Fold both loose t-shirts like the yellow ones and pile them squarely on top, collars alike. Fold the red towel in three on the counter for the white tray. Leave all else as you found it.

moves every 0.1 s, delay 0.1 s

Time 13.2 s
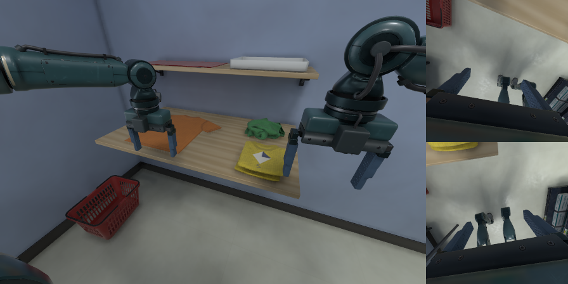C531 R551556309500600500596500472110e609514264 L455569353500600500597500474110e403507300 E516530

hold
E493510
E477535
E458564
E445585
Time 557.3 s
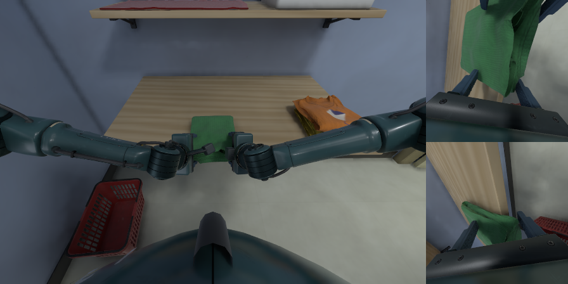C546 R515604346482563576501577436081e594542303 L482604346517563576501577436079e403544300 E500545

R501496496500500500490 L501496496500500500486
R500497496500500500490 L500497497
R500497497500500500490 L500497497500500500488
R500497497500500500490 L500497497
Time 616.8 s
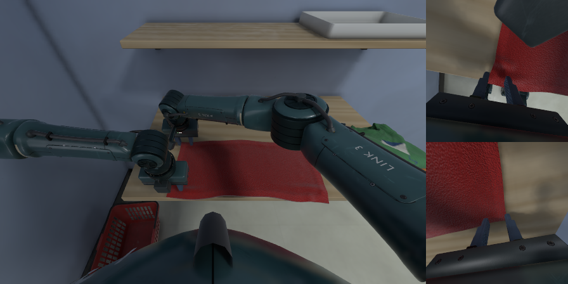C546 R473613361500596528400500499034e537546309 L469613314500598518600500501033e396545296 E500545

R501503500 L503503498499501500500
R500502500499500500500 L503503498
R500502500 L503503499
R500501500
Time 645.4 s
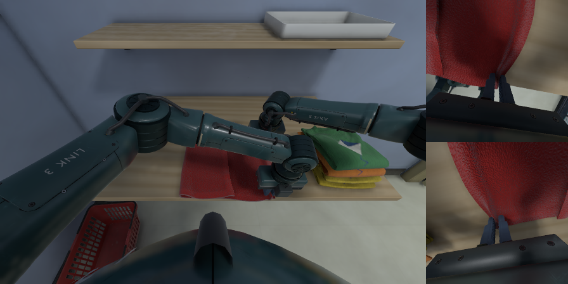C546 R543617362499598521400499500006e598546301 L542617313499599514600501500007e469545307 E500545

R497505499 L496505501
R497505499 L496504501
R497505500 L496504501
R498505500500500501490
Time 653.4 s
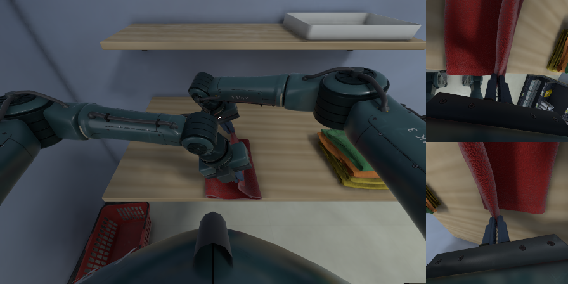C546 R515599363542588523410544499004e556536312 L517599314543589515590456500004e419545307 E500545

R491510500500500495500 L492509500499500496500
R491510500500500495500 L491510500500500495500
R491510500501500495500 L491511501500500495500
R491510500501500496500 L491510501500500496500
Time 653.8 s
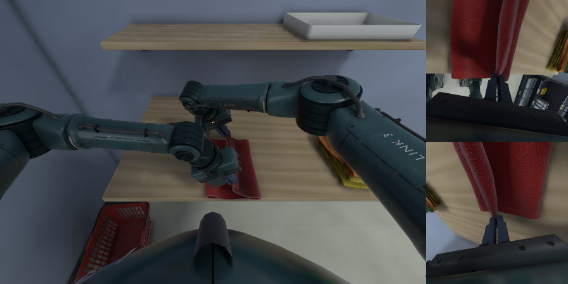C546 R512604363548585522413549500004e548539312 L513604314549586514587450500004e412549304 E500545

R491511500500500496500 L491510500500500496500
R492511500500500496500 L491511499500500496500
R492511500500500497500 L492511500500500496500
R493510500500500497500 L494510500500500497500
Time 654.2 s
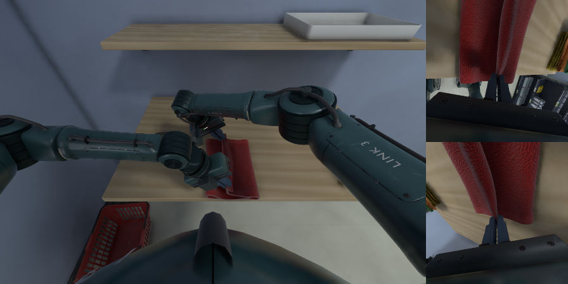C546 R508608363553582523416554500004e540543310 L509608314554583514584446500004e406553301 E500545

R494509500500500497500 L495509500500500497500
R496507500 L496507500
R498505500500500499500 L497505500
R499503500500500499500
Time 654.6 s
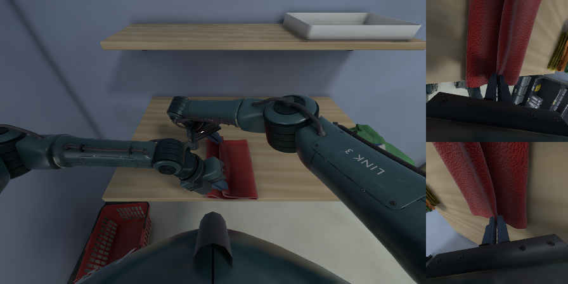C546 R506612363555580523418557500004e534547308 L507612314556581514582443500004e403556298 E500545

hold
L500500500500500499500
hold
hold
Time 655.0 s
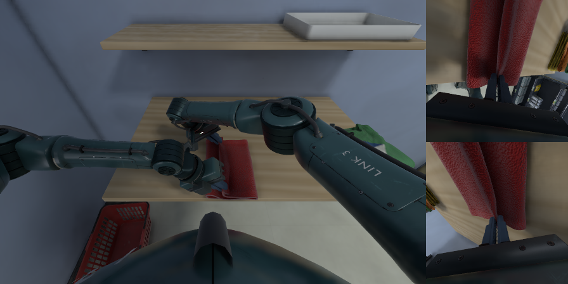C546 R506612363556580523418557500004e533547308 L507612314557581514582443500004e402557298 E500545

R500499500500500500508 L500500500500500500508
R500499500500500501510 L499499500500500501510
R499499500500500502504 L499499500500500502504
R499499500500500502500 L499498500500500503500
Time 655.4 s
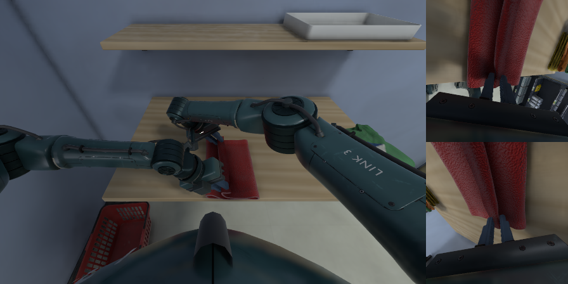C546 R506612363555580523417556500013e534547308 L507612314556582514583444500014e402556298 E500545

R499498500500500503506 L498498501500500504503
R498498500500500505513 L498498501500500505514
R498499500500500507500 L498500500500500506500
R498500500500500508508 L498501500500500507507e510489508
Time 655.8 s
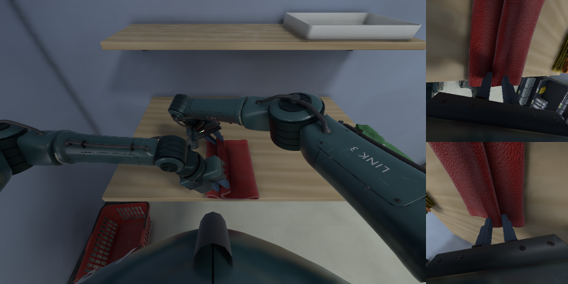C546 R505611363550584523414551500022e536546309 L506611314551585514586449500022e404555299 E500545

R498500500500500509500 L498500500500500509500
R498500500500500510504 L498500500500500511504
R497500500500500511500 L497501500500500511500
R496500500500500511500 L496501500500500511500
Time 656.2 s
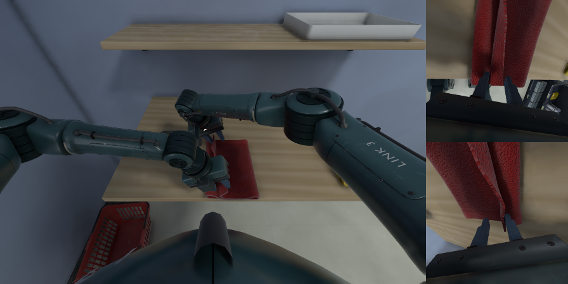C546 R504611363538590523408539500033e543544311 L505611314538591514592461500033e409550303 E500545

R495501500500500510500 L494501500500500510500
R493501500500500509500 L493500500500500509500
R490502500500500509500 L490502500500500509500
R487502500500500508500 L487502500500500508500
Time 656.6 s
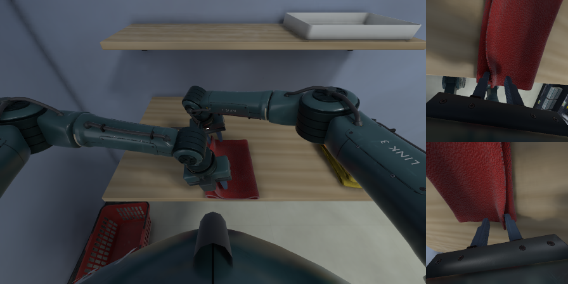C546 R501611363524594523403525500033e550544312 L503612314525596514597475500033e414547306 E500545

R486502500499500506500 L485502500500500506500
R485501500500500505500 L484501500500500505500
R485501500500500503500 L484501500500500504500
R484500500500500502500 L484500500
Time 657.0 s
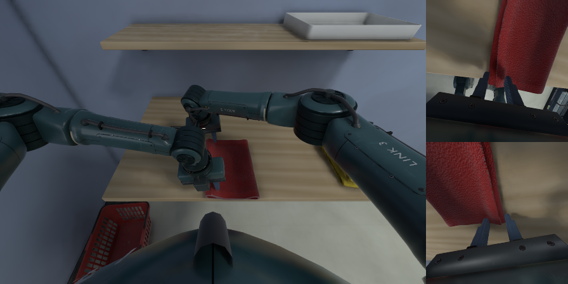C546 R495612363516596523401516500033e550546312 L496612314516598514599484500033e414545306 E500545

R486499500500500502500 L486499500500500502500
R491497500500500503500 L490497500500500503500
R495494500500500503500 L494493500500500503500
R496489500500500503497 L495490500500500503497
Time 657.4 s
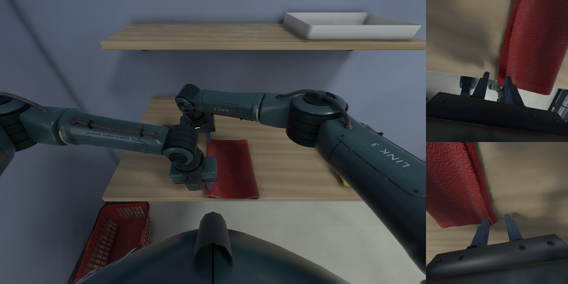C546 R490611363513597522401513500033e546546311 L491611314513598514599487500033e410544304 E500545

R497487500500500503500 L496487500500500503500
R499486500500500504500 L499487500500500503500
R500488500 L500489500500500503500
R500492500500500502500 L500492500500500502500
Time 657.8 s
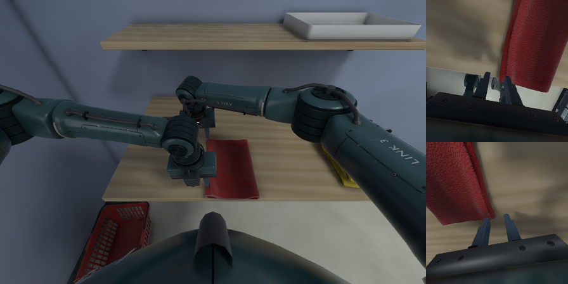C546 R489606363508597522400508500030e548544312 L490606314509599514600491500030e410540304 E500545

R499496500 L499495501
hold
hold
hold
R502500500500498500500 L502500500500500501500
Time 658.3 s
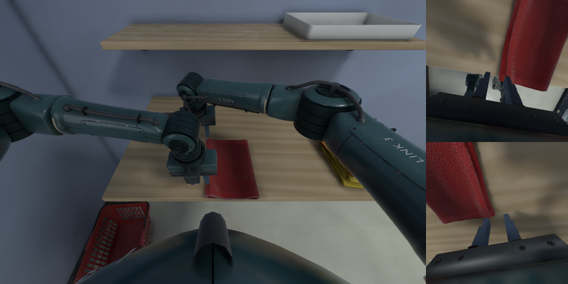C546 R489604363507597522400507500030e549543312 L490604314507599514600493500030e411539305 E500545

R504501499499495500500 L504500500
R506501499498492499500 L506500500500500501500
R508500499498489499500 L508501501499500502500e511497505
R510500499497487499500 L509501501e514497506
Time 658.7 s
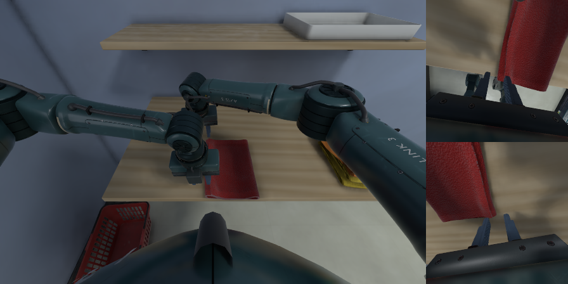C546 R490604362506598521401507493030e551543312 L491604314506599514600494500030e413539306 E500545

R511501499497485499500 L510501501499500502500
R511502498497484498500 L511501501499500502500
R510501498497485498500 L511501502499500502500
R510501498496485498500 L510501501499500501500
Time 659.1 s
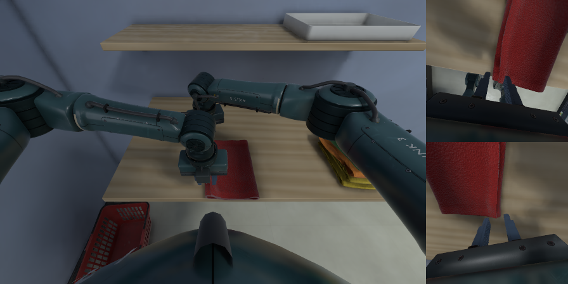C546 R495605362503598518405509471030e556543312 L495605315503599512600497500030e419538308 E500545

R510501498496484499500 L510501501499500501500
R510502498497484499500 L509502502499500501500
R509502498497485499500 L509502501499500501500
R509502499497485499500 L509502501499500501500
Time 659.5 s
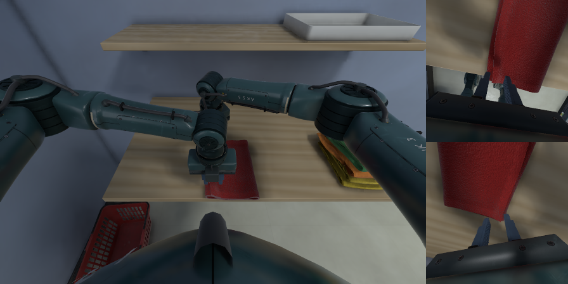C546 R499606361501599514414508450030e560543312 L500606315501599510600499500030e425539309 E500545

R509502499498484499500 L509502501498500501500
R509502498498484499500 L508502502
R508502498498484499500 L508502501499500501500
R508502498497484499500 L508502501499500500500
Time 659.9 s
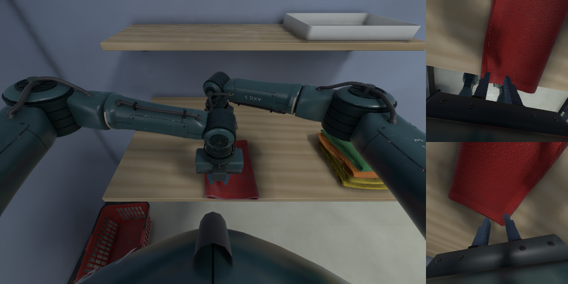C546 R503607360500599511428508431030e564544312 L503607316500600508600500500030e429540310 E500545

R508503498497485499500 L508503501499500500500
R508504498498485499500 L507504502499500500500
R507504498498484499500 L507505501498500500500
R507505498498484499500 L507505501
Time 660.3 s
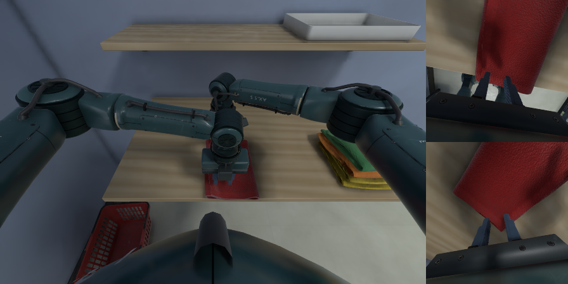C546 R506608360499600507446506416030e567544312 L507608316499600506600501500030e433541311 E500545

R507506498498485499500 L507505501499500500500
R507507498498485499500 L507506501498500500500
R507507498498484499500 L507507501
R506507498498484499500 L506508502499500500500
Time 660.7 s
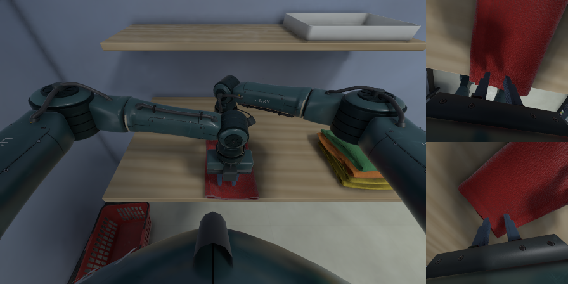C546 R509610359500600504467504406030e568545311 L510610317499600504600501500030e436543311 E500545

R506508498498484499500 L506508502499500500500
R505508498498486500500 L505507501498500500500
R505507499499488500500 L504506501
R503504499499491500500 L503505501499500500500
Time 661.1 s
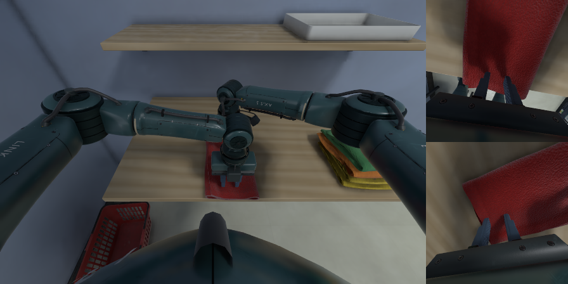C546 R512614358500600501490501401030e570547311 L512613317499600501600501500030e439546311 E500545

R502503499499493499500 L502504500
L501502500
hold
hold
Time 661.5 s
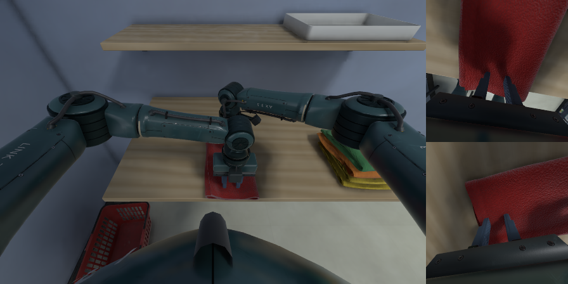C546 R513615358500600500500500400030e570548311 L513615318499600500600501500030e440547311 E500545

hold
R500500500
R500501500 L500501500
R500502500
R500502500 L500502500
R500502500 L500502500
R500502500500500500497 L500502500
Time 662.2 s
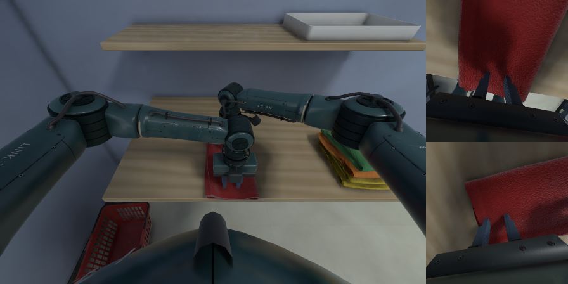C546 R513615358501600500500500400030e570548311 L513616318499600500600501500030e440547311 E500545

R500502500500500500496 L500502500
R500502500 L500502500
R500502500500500500503 L500502500
R500502500 L500502500
